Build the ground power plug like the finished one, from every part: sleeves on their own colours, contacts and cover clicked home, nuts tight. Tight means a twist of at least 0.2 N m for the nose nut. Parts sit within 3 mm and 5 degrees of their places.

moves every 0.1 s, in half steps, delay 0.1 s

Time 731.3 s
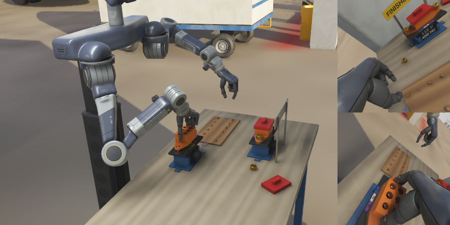C524 R504669586497600503546499589081t515499625i524598627m505593625r490543556l478541551e439659530 L563665668500600500412500547015t515474624i515432626m507456574r490460566l478461559e489587734

hold
hold
R497492499
R496488500
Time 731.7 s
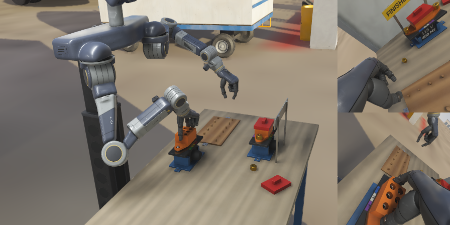C524 R504670586497600503546499589081t514499625i524598627m506593626r490543556l478541551e438659530 L563665668500600500412500547015t515474624i515432626m507456574r490460566l478461559e489587734

hold
R496496500
R496500500
hold
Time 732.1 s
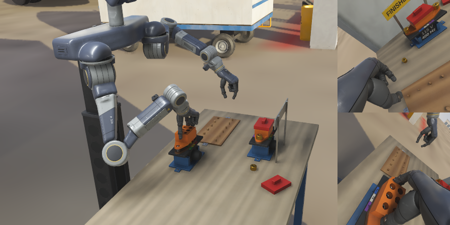C524 R504669586497600502546499589081t514499625i524597627m506593627r490543556l478541551e439659529 L563665668500600500412500547015t515474624i515432626m507456574r490460566l478461559e489587734

R495504498
R495506498
Rt501518501i499496501
R497502499
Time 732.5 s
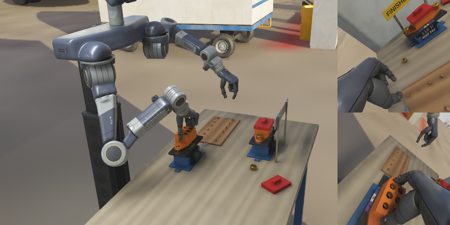C524 R504670586497600503546499589081t514499625i523597627m506593627r490543556l478541551e438659530 L563665668500600500412500547015t515474624i515432626m507456574r490460566l478461559e489587734

hold
hold
R496500500
R496504500
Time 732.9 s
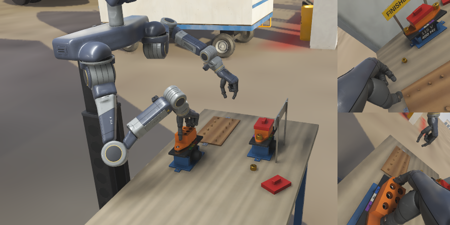C524 R504670586497600502546499589081t514499625i523598627m506593627r490543556l478541551e438659530 L563665668500600500412500547015t515474624i515432626m507456574r490460566l478461559e489587734

R497506499
R497508499
hold
hold
